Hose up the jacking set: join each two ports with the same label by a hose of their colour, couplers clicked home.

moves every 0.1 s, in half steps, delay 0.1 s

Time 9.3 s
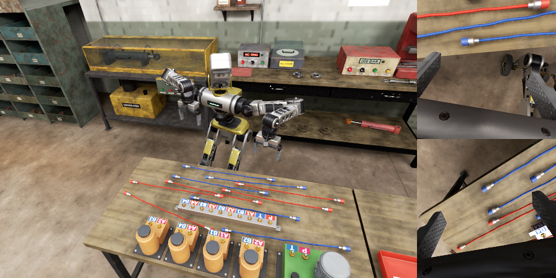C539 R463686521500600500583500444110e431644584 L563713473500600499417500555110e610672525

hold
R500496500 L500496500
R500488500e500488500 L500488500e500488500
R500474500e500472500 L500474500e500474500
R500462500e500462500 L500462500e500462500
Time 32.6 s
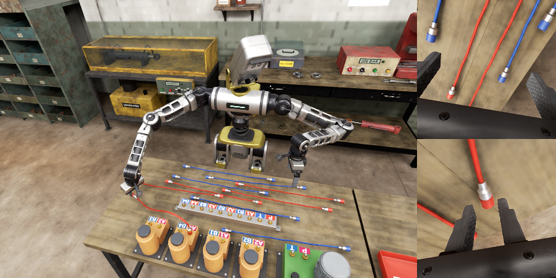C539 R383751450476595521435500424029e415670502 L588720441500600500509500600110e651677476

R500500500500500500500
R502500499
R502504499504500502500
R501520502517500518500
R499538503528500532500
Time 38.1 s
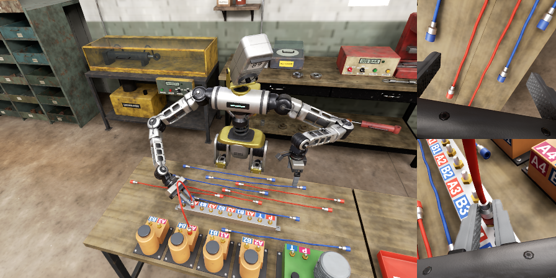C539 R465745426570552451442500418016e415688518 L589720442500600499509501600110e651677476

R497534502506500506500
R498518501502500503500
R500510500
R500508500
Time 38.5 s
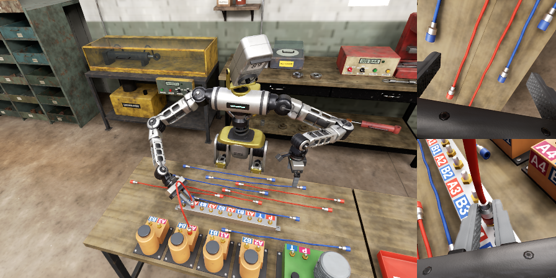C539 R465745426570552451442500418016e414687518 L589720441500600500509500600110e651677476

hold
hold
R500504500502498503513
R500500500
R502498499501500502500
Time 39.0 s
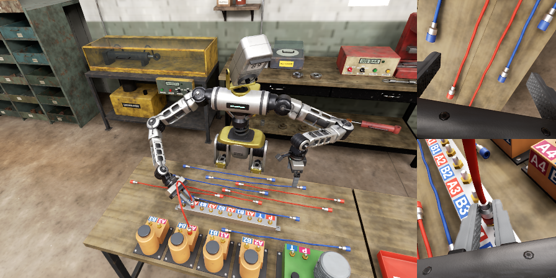C539 R465745426570553451442500418028e414687518 L588720441500600500509500600110e651677476

hold
hold
hold
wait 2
R484490516502500503500 L473506503501500502460
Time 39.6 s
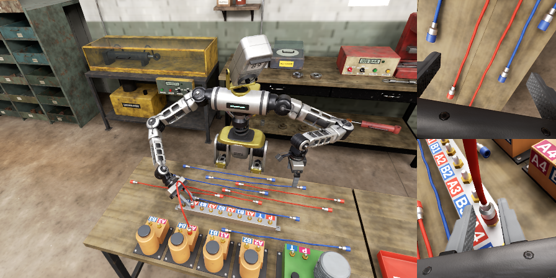C539 R466744426569553451442500418029e414687518 L588720441500600500509500600110e651677476

R468476536504500507500 L443510505501502504460e467546465
R461462564511500517500 L413516500501502509460e451542444
R462456590519500525500 L396522492501502512460e435542435
R467452602524500532500 L387524479501504512465e423542431
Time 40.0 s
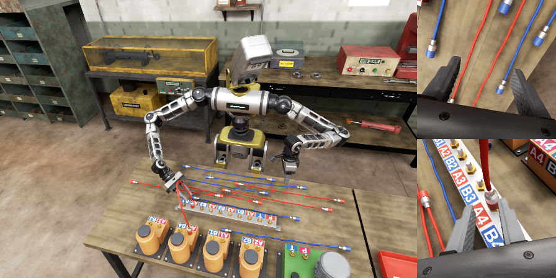C539 R459738437564562455442500418029e407674529 L574723441495600500510500599049e640687465

R476454605526498535500 L390526468501504512500e414542440
R484460605530498538500 L395528455501504512500
R487464600528500539500 L400528444502502513500
R491472576523500530500 L408528431502502513500
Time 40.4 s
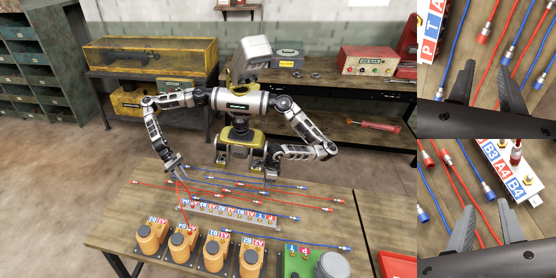C539 R454729459544584469442500418029e405662542 L551729433487599501513500599029e621696453

R495482549516500520500 L414530423501504512500
R498492526 L417532419501504512500
L419536419501502512500
L421540421501502512500
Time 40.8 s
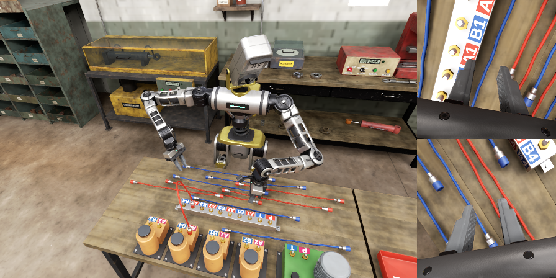C539 R453725468532592477442500418029e405661545 L532735416479598503515500599029e603699447

L422544423501502512500
L424550430501502512500e410502491
L431556440501502512500
L448548458501502509500
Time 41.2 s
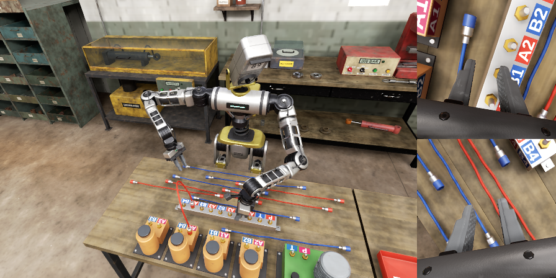C539 R453725468532592477442500418029e405661545 L515745401472596505518500598029e583698444

L468536473500500507500
L487520487
hold
hold
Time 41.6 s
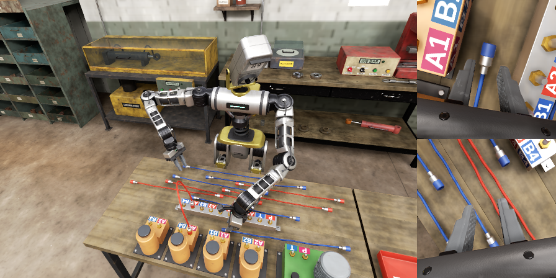C539 R453725468532592477442500418029e405661545 L508751396468595506518500598029e577697444

L500502500
L500502500
L500504500501500504500
L497520502506500523500
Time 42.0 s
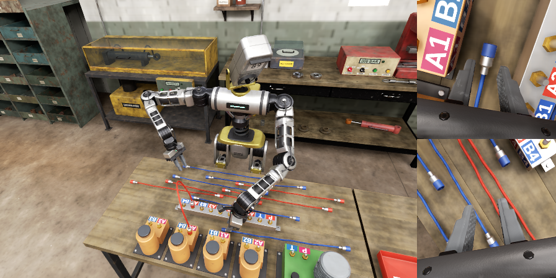C539 R453725468533592477442500418029e405661545 L508751396467594506518501598029e578698444

L497536502508498540500
L500540500506498534500
L500532500503498519500
L496520501
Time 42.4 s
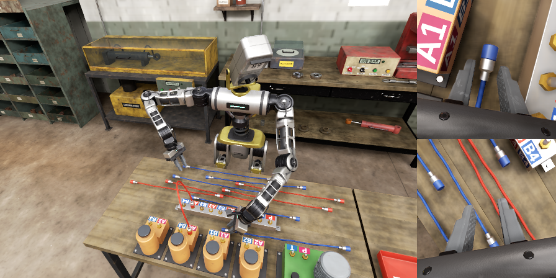C539 R453725468532592477442500418029e405661545 L508759396446584509517500599029e581704448

L500512500500500500471
L500506500500500500500
L500502500
hold
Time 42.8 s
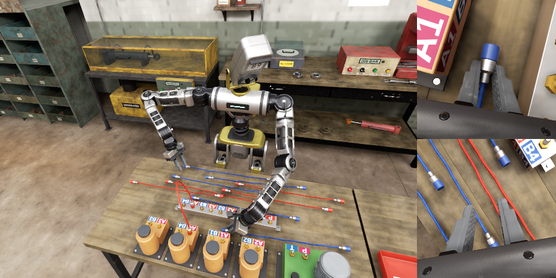C539 R453725468532592477442500418029e405661545 L508760396446583509517500599016e580704448

hold
hold
L502486503497510488500
L502468511494520473500
L499448517487532458500
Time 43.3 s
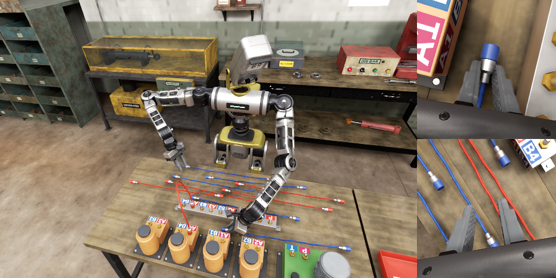C539 R453725468532592477442500418029e405661545 L508757397455589511524500597016e579701446

L499442527482540447500
L494442538475542445500
L488448547472544447500
L482458556468544449500
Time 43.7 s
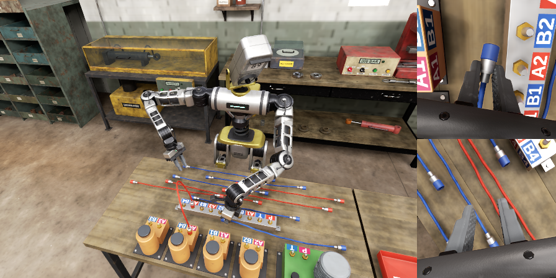C539 R453725468532592477442500418029e405661545 L507745405495600502553501585016e571693442

L476468562465544451500
L474478566461542456500
L474482561456542460500
L478486543451544463500
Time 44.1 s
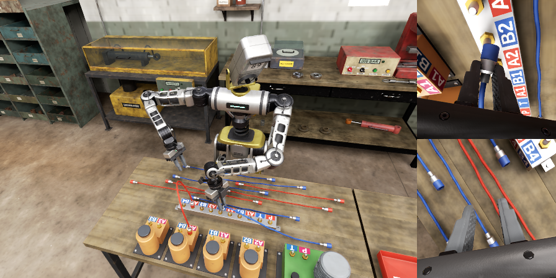C539 R453725468532592477442500418029e405661545 L502740417522594474575501566016e562690443

L485488520449544467500
L495492496449542471500
L500494478451540477500
L504494473461532485500
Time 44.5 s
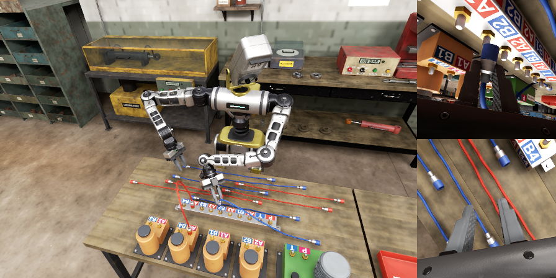C539 R453725468533592477442500418029e405661545 L500738419526566429594501535016e555688445

L506498477474520491500
L504500485488510496500
hold
hold
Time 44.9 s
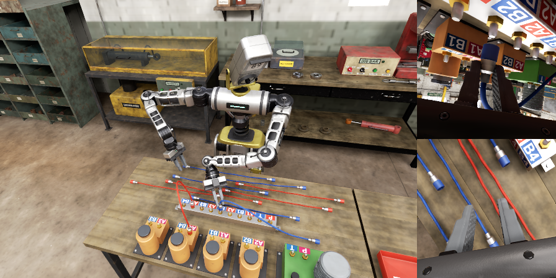C539 R453725468533592477442500418029e405661545 L500737415521555419597500525016e557688444

hold
L498508504
L496516505503498501500
L497518502
L500514500e497500502
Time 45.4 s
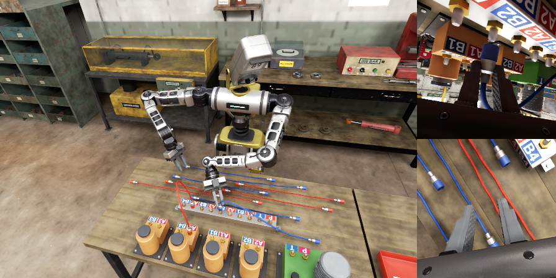C539 R453725468532592477442500418029e405661545 L500739416521556420597500526016e556689445

L502514499
L500514500
hold
hold
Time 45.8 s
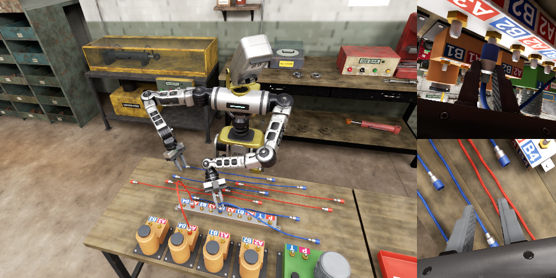C539 R453725468532592477442500418029e405661545 L500743416521557420597500526016e555689446

L500500500
hold
L500502500
L499516503
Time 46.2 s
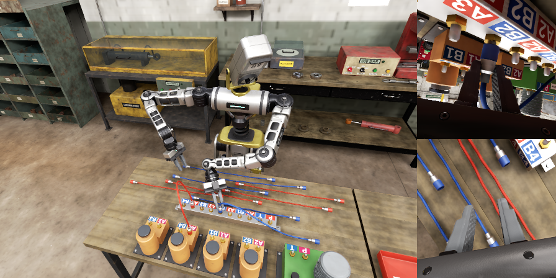C539 R453725468532592477442500418029e405661545 L500743416521557420597500526016e555689446

L499532503503500501500
L501542504508502502500
R498502497501500502500 L501554504513502501500
L501556504516502502500
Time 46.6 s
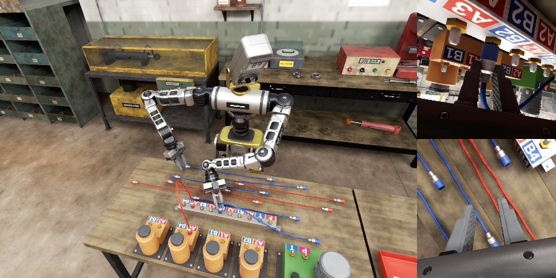C539 R453725469532592477442500418029e405661545 L500744416522554419596501526016e554691448

L499552503516502502500
L501532502513502501500
L502514499507504500500
L502508499
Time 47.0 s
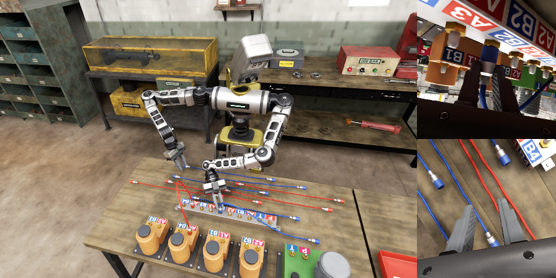C539 R453725469532592477442499418029e405661545 L500744416522554419596501527016e554691448

L500504500
hold
R500500500
hold
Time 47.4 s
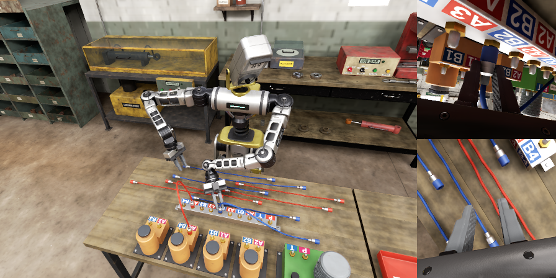C539 R453725468532592477442500418029e405661545 L500744416521555420596501526016e555691447

hold
L500502500504502499513
hold
L500500500
L500498500500500500500
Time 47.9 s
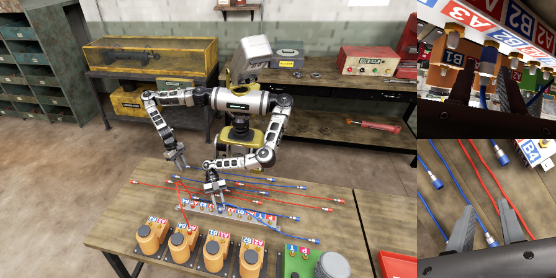C539 R453725468532592477442500418029e405661545 L500745416521557420597500526029e555690447

hold
hold
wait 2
L508488516503496501500
L526476528506490501500
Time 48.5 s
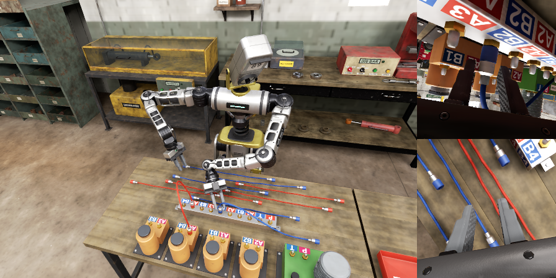C539 R453725468532592477442500418029e405661545 L500744417521557420597500526029e556690446

L564476513509480503500
L604480490514468503500
L628488465515462504500
L620496456514466507500e596490471
